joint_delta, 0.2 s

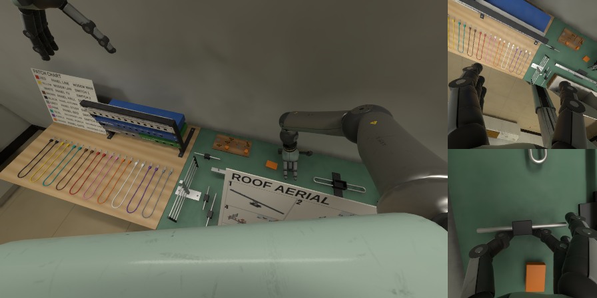R joints 69 28 -122 57 -65 -4 -33, 491 -394 35, -19 -33 -93, -93 37 6, 25, tips 0 -22 145, 23 78 145, 0 21 146, -23 78 145. L joints 144 25 -145 74 -84 52 -153, 581 330 620, 0 0 -100, 0 -100 0, 126, tips 0 76 145, 23 -74 147, 0 -74 147, -23 -74 147. Torso joints 934. Base. Camera 125 -4 845, 52 -4 -85, -7 -100 0

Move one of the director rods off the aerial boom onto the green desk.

R498500500501504496503485t500507498i500500500m500489496r500500500 L500500500499500500500500 B500500500
